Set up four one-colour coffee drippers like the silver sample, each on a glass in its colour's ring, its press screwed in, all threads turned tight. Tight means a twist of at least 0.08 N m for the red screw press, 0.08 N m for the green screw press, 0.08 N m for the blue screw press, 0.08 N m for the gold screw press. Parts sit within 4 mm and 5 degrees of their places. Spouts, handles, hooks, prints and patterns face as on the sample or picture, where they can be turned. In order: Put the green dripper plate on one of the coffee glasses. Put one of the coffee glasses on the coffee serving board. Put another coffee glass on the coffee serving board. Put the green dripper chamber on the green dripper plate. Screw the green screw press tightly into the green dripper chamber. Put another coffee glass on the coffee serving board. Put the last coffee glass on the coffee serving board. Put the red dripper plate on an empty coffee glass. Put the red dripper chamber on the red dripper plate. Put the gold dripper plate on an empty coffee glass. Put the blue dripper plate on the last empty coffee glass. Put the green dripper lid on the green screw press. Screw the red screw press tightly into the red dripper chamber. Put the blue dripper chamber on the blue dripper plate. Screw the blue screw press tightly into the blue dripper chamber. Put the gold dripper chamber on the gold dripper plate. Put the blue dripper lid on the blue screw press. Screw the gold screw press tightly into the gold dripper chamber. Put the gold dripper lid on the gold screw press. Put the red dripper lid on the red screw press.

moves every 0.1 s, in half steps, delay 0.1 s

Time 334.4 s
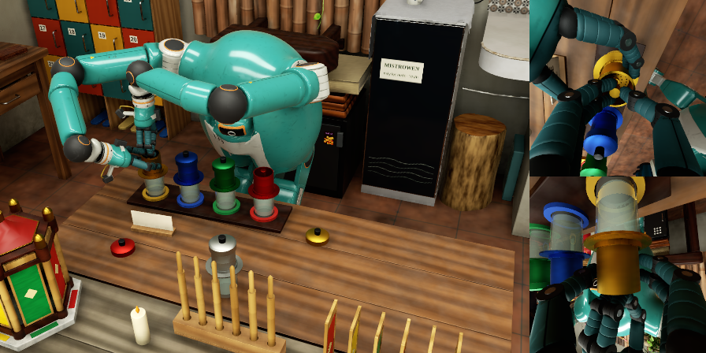C533 R415709593564552557433500575049t500467645i512533646m488532646e356652627 L417700595499600500523500597002t500510644i512491646m488491645e477644552

L503502497497606500500
L502502496499606498500
L500502497500604500500
L502502496500604500500
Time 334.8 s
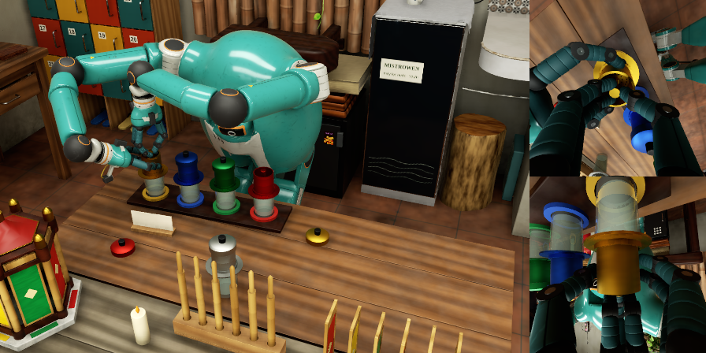C533 R415709593564552557433500575049t500467645i512533646m488532646e356652627 L417700595499600500585501552002t500510644i512491646m488491646e478646551

L502502496499604498500
L499502496499604498500
L497502497500598500500
L499502498500562500500
